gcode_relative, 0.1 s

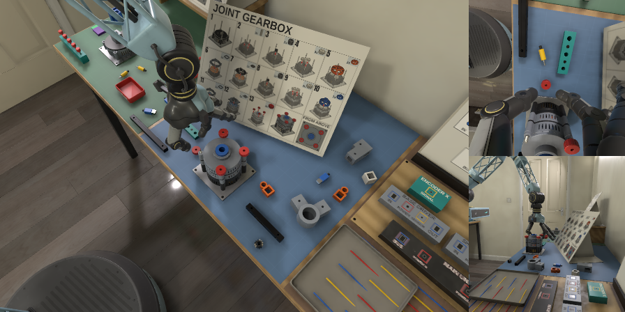R 642 -155 68, -1 0 -100, 99 -13 -1, 33, tips 0 -29 176, 30 125 157, 0 27 178, -30 117 163. Camera 333 -524 746, 41 31 -86, 58 -81 -2

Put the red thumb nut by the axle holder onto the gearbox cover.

G91 G1 X-0.1 Y0.3 Z-4.0
